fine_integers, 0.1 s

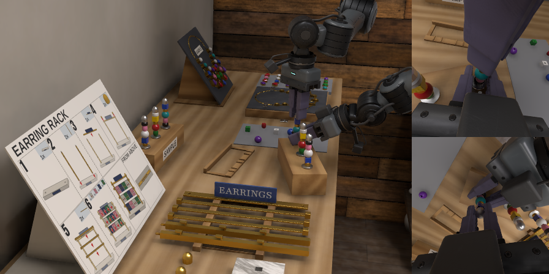R 258 3 139, 0 0 -100, -65 76 0, 15. L 258 3 74, 83 -26 -50, -30 -95 0, 26. Base. Camera 364 1515 655, 8 -93 -36, -100 -9 1
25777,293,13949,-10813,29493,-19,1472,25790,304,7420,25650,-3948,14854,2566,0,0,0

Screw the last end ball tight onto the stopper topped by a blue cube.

25778,293,13849,-8993,30099,-19,2972,25762,306,7423,25649,-3961,14820,0,0,5,0
